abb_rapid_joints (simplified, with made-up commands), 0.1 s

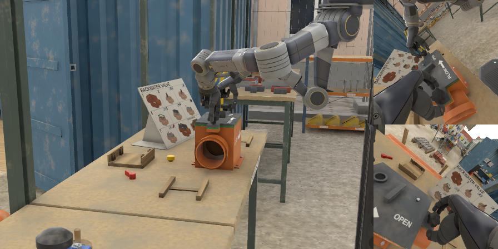R joints -43 16 35 107 -13 -84 4, 486 -130 207, -1 0 -100, 100 -2 -1, 47, tips 15 16 125, 24 78 126, 6 77 125, -10 41 66, -21 40 59. L joints 44 71 -92 76 105 -66 -66, 493 126 207, 0 0 -100, 2 100 0, 47, tips 15 -16 124, 24 -78 126, 7 -78 125, -10 -41 65, -22 -39 59. Torso joints 769. Base. Camera 211 1779 544, 22 -95 -21, -97 -23 0
T_ROB_R: MoveAbsJ [-42.8,16.3,35.0,107.2,-13.4,-83.6,3.9], v10, fine, tool0;
T_ROB_R: g_MoveTo 46.6;
T_ROB_R: Set_thumb [15.0,15.7,124.5];
T_ROB_R: Set_index [23.6,77.8,125.7];
T_ROB_R: Set_middle [6.5,76.9,125.4];
T_ROB_R: Set_ring [-10.0,40.5,65.7];
T_ROB_R: Set_little [-21.0,39.5,59.3];
T_ROB_L: MoveAbsJ [43.6,70.7,-91.8,76.4,104.9,-65.9,-66.0], v10, fine, tool0;
T_ROB_L: g_MoveTo 46.6;
T_ROB_L: Set_thumb [15.0,-16.1,124.4];
T_ROB_L: Set_index [23.7,-77.7,125.8];
T_ROB_L: Set_middle [6.8,-77.7,125.4];
T_ROB_L: Set_ring [-10.3,-40.7,65.4];
T_ROB_L: Set_little [-21.6,-38.9,59.5];
Set_torso [769.3];
Set_base [0.0,0.0,0.0];

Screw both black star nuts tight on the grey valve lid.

T_ROB_R: MoveAbsJ [-34.5,17.8,35.8,105.8,4.2,-86.1,-23.7], v400, fine, tool0;
T_ROB_R: Set_thumb [15.0,15.8,124.6];
T_ROB_R: Set_index [23.5,77.8,125.7];
T_ROB_R: Set_middle [6.5,76.8,125.4];
T_ROB_R: Set_ring [-10.1,40.5,65.3];
T_ROB_R: Set_little [-20.7,39.5,59.3];
T_ROB_L: MoveAbsJ [49.8,72.2,-97.4,87.5,94.0,-50.9,-37.4], v500, fine, tool0;
T_ROB_L: g_MoveTo 46.8;
T_ROB_L: Set_thumb [15.1,-15.9,124.4];
T_ROB_L: Set_index [23.5,-78.0,125.7];
T_ROB_L: Set_middle [6.8,-77.7,125.3];
T_ROB_L: Set_ring [-10.3,-40.7,64.8];
T_ROB_L: Set_little [-21.5,-39.1,59.6];
